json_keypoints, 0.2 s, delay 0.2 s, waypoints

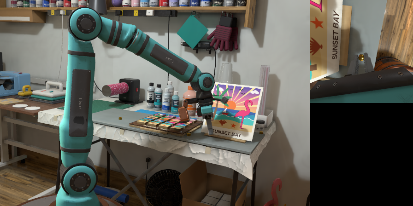R 598 -200 59, 17 -17 -97, -70 -71 0, 17. Camera -438 -1140 440, 59 78 -19, 80 -60 5
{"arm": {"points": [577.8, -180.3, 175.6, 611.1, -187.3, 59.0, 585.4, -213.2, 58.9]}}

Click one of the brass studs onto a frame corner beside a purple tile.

{"arm": {"points": [579.0, -96.8, 195.5, 609.8, -104.2, 78.9, 592.0, -125.6, 78.9]}}
